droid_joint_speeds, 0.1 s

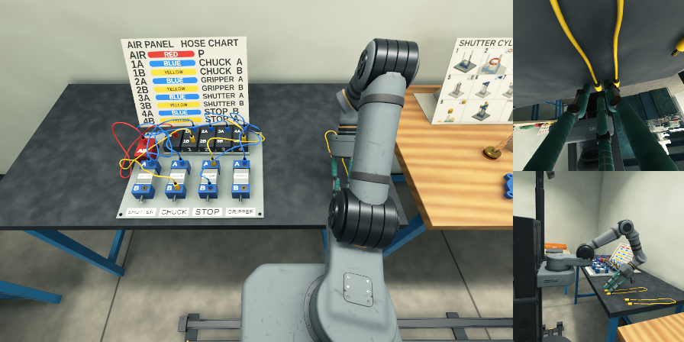R joints 13 -3 46 106 -32 87 120, 367 -98 24, -71 1 -70, 34 -87 -36, 32. Torso joints 717. Base. Head 0 55. Camera 13 169 690, 57 0 -82, 0 -100 0

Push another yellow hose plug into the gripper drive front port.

[0.00, 0.00, 0.00, 0.00, 0.00, 0.00, 0.00, 0.75, 0.000, 0.000, 0.000, 0.00, 0.00, 0.00]
